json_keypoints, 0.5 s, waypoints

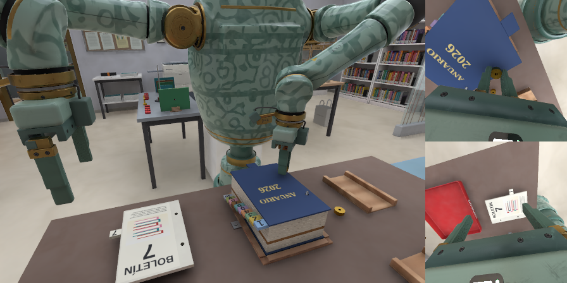R 363 -500 230, -1 0 -100, -100 9 1, 110. L 324 -52 111, 1 0 -100, -61 79 -1, 22. Base. Camera 713 -401 403, -86 33 -40, 37 93 -3
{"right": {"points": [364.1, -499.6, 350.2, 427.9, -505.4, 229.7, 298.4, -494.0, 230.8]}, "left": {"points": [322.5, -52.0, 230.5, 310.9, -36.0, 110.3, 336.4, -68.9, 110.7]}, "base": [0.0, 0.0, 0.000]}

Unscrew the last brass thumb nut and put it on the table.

{"right": {"points": [363.9, -500.0, 350.1, 427.7, -505.8, 229.6, 298.2, -494.3, 230.6]}, "left": {"points": [322.2, -52.2, 240.0, 313.7, -40.0, 119.9, 333.0, -65.3, 120.2]}, "base": [-0.1, -0.1, 0.000]}
